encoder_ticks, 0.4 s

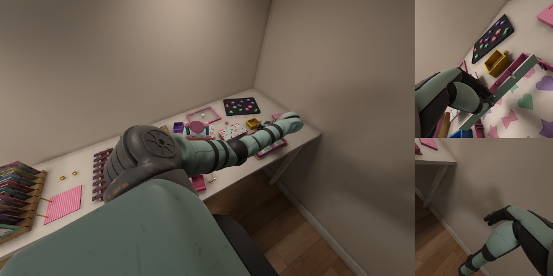R joints 46 65 -40 140 83 -113 110, 398 -200 236, 0 0 -100, 100 0 0, 81, tips 13 -10 103, 18 89 104, 3 90 105. L joints 51 9 4 47 5 -115 123, 586 332 64, -5 9 -100, -12 -99 -8, 0, tips 13 -34 104, 18 -44 105, 4 -44 105. Torso joints 310. Base. Head 55 47. Camera 71 64 636, 34 56 -75, 82 -57 -5
2570,2786,1595,3636,2990,760,3296,81,13,-10,103,18,89,104,3,90,105,2624,2145,2089,2587,2107,735,3452,0,13,-34,104,18,-44,105,4,-44,105,310,0,0,2048,2674,2583

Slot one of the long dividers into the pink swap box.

2569,2785,1594,3636,2988,760,3296,81,13,-10,103,18,89,104,3,90,105,2615,2159,2056,2593,2133,741,3455,0,14,-45,99,17,-37,102,4,-39,102,311,0,0,2048,2673,2583
